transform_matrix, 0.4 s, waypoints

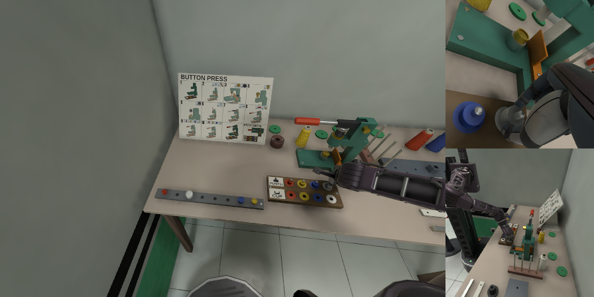R 406 -440 40, 0 -1 -100, 71 -70 1, 12, tips 13 22 104, 13 54 105, 6 38 53, -8 35 48, -18 34 43. Base. Camera 128 -15 602, 66 -9 -75, -14 -99 0
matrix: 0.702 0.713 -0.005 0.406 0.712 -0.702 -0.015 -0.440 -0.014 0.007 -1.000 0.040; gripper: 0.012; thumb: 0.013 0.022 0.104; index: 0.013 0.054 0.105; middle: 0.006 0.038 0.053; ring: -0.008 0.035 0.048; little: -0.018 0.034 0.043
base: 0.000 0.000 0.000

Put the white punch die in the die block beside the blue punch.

matrix: 0.701 0.713 -0.005 0.406 0.713 -0.701 -0.016 -0.440 -0.014 0.008 -1.000 0.034; gripper: 0.000; thumb: 0.014 0.031 0.102; index: 0.014 0.045 0.103; little: -0.018 0.033 0.044
